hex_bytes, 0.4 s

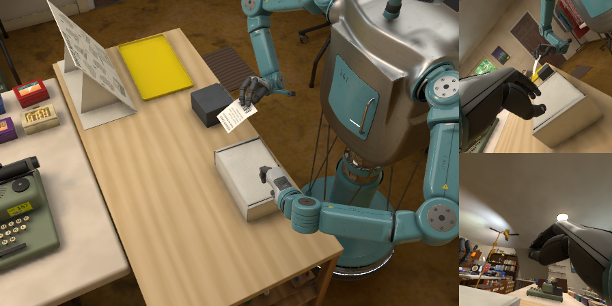R 51 965 1018, -35 14 -93, -38 -92 0, 0, tips 14 45 123, 21 53 124, 4 58 124. L 108 1009 740, -19 89 42, 37 46 -80, 22, tips 16 -30 123, 21 -65 125, 4 -69 125. Base. Camera 1899, 0 76 65, 100 1 0

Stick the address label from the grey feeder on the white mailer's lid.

A477C8BB871E7F28B4FFF80A84F7CB7FB7CB7DB7FD7F07F270F64D8645447FB810B0D7F68C68308027798248007C2817800800800
